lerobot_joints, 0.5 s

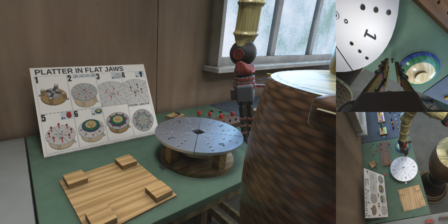R joints 18 46 14 114 -44 14 -16, 428 -175 887, -15 -13 -98, 66 -75 0, 18. Torso joints 412. Camera -98 412 1202, 85 -43 -32, -44 -90 3
{"j1.pos": 17.6, "j2.pos": 46.5, "j3.pos": 14.3, "j4.pos": 114.3, "j5.pos": -43.7, "j6.pos": 14.3, "j7.pos": -15.6, "grip.pos": 14, "t1.pos": 411.9}

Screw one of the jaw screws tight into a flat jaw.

{"j1.pos": 18.0, "j2.pos": 48.2, "j3.pos": 18.0, "j4.pos": 110.8, "j5.pos": -51.1, "j6.pos": 13.2, "j7.pos": -12.5, "grip.pos": 14, "t1.pos": 411.9}
